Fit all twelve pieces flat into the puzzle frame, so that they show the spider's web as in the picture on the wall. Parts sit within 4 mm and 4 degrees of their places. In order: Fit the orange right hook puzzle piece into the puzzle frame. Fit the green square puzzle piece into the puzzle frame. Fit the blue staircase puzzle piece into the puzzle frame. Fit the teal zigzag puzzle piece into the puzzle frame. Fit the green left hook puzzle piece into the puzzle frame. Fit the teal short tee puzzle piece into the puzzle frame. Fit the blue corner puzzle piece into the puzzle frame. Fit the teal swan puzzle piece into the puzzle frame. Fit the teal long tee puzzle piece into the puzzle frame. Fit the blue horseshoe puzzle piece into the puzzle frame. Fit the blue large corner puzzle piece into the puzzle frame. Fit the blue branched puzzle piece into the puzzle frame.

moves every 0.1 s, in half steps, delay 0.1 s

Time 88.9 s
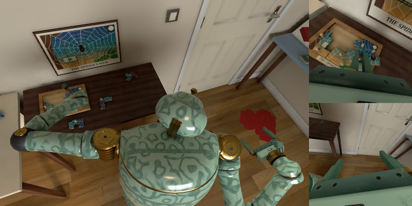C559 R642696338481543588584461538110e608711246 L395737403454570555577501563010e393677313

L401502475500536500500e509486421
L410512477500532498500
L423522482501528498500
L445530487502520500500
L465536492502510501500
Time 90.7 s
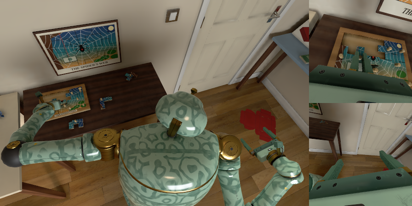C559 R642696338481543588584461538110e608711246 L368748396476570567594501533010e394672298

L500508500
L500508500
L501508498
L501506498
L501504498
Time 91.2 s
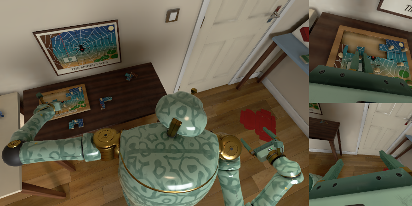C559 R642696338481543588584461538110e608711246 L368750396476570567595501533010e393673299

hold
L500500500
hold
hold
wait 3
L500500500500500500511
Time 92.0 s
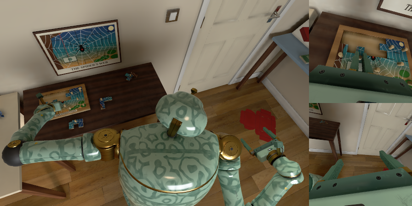C559 R642696338481543588584461538110e608711246 L368750396476570567595501533010e393673299

hold
hold
L502498501
hold
hold
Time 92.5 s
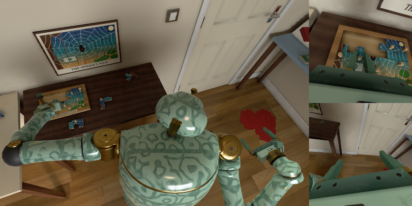C559 R642696338481543588584461537110e608711246 L369750396476570567595501533021e393673299

L500496500
L500486498
L503472495
L521456484
L542444471
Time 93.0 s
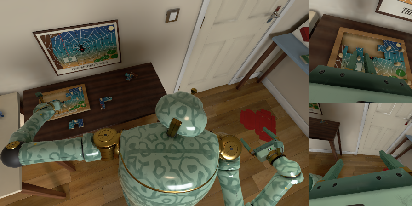C559 R642696338481543588584461537110e608711246 L369746395476570567595501533021e394672298

L565454455502500501500
L581472445504500501511e524500424
L588488439e527508427
L590500438502500500500e529514433
L586512441502500500500e530522437
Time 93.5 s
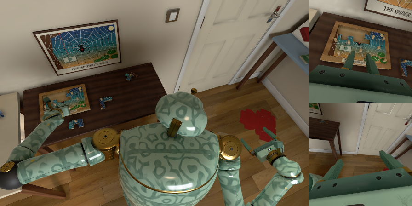C559 R642696337481543588584461537110e608710246 L389738381475568569594501533032e399670280

L576522450504500499500
L555534464
L535542477
L518536489
L507526496
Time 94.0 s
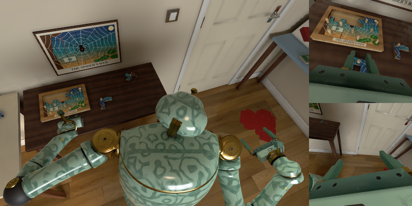C559 R642696337481543588584461538110e608710246 L404745371475567570594500533032e405677269

L501514498
hold
L500500500
hold
hold
hold
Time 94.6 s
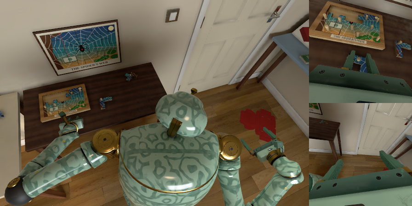C559 R642696338481543588584461538110e608711246 L405748371475567570594500533032e405679269

hold
L500508500
L500518500
L500522500e501520504
L500522500e501520504
L500518500e500514500
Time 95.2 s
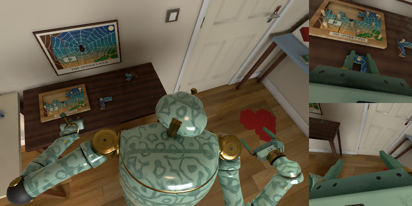C559 R642696338481543588584461538110e608711246 L405752371475567570594500533032e405681270

L500510500
L500504500
L500502500
hold
hold
L500500498500500500468
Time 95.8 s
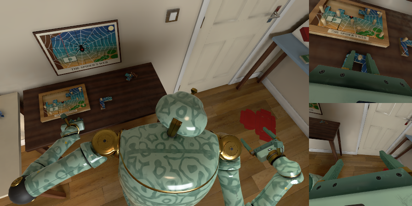C559 R642696338481543588584461538110e608710246 L405754371475567570594500533032e405684270

hold
hold
hold
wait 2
L500484500
L499468502
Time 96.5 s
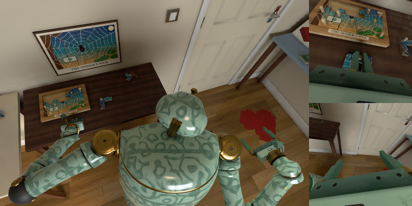C559 R642696338481543588584461537110e608710246 L404754371475567570594500533011e405684270

L488452517500494500500
L476442537500486500500e483484529
L463446559500478500500e472500552
L449458577500472502500e463510582
L443474586500466502500e458508605
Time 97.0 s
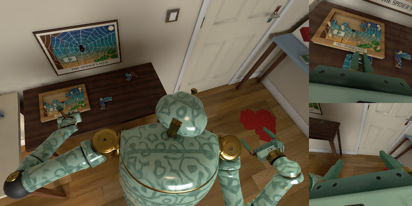C559 R642696337481543588584461537110e608711246 L399742378469567567591500542011e401679276

L440482589500462500500e461502617
L439490587500458500500
L441496585500456502500
L443498584500452502500
L445498578500448502500
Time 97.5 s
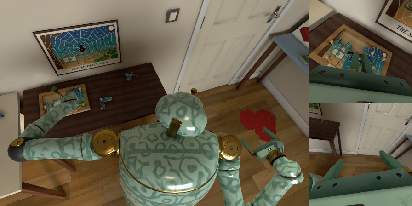C559 R642696337481543588584461538110e608711246 L383738402447567552570500571011e393678308

L452498566500446502500
L460498553500446502500
L470500536500448500500e534490605
L477498524500448500500e540488595
L484496512500448502500e541496582
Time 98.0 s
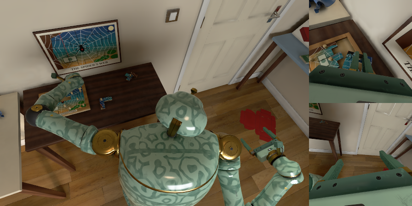C559 R642696338481543588584461537110e608711246 L371738419429567521528500596011e398675341

L494500500500446502500
L502502485499448502500
L510502475498450500500
L515506467500454500500
L517516463500460500500
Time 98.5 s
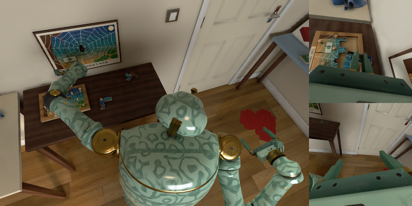C559 R642696338481543588584461538110e608710246 L371738418427566484480500598011e409676359

L515528467498470500500
L511536477498480500500
L507534486500488500500
L503522495
L500510498
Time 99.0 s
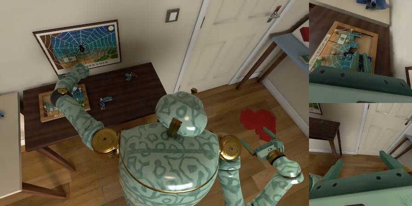C559 R642696338481543588584461538110e608710246 L374746411433566466456500590011e413680363

hold
L500500500
hold
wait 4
L500502500
L500506500
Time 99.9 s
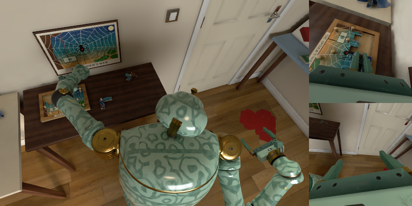C559 R642696338481543588584461538110e608710246 L374747411433566467456500590011e413680363

L500508500
L500508500
L502508500
L502508500
L502506501
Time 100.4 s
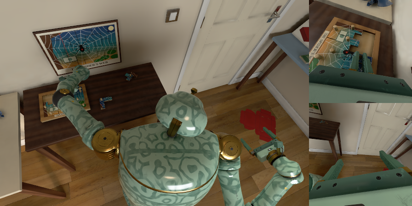C559 R642696338481543588584461538110e608710246 L374749411433566466456500590011e414682364

hold
L502500500
hold
L500500498
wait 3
L498500499
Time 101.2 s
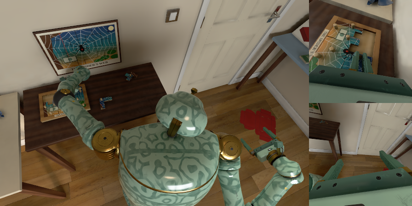C559 R642696338481543588584461538110e608710246 L375750411433566466456500590011e414682364

hold
hold
hold
L500502500500500500510
hold
L500500500
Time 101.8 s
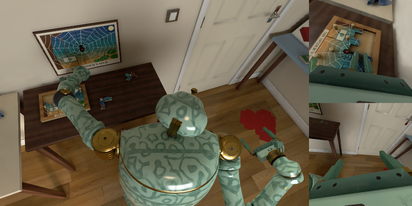C559 R642696338481543588584461538110e608710246 L375750411433566466455501590021e414682364

hold
hold
hold
L500488498
L502474500
L516456500
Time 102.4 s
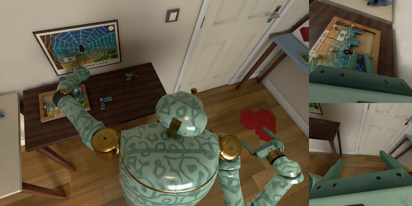C559 R642696338481543588584461538110e608710246 L374749410433566466456501590021e414682364

L537446499500498500500e493464498
L565454496e501460506
L588468497499496502511
L600482498
L601492499498494500500
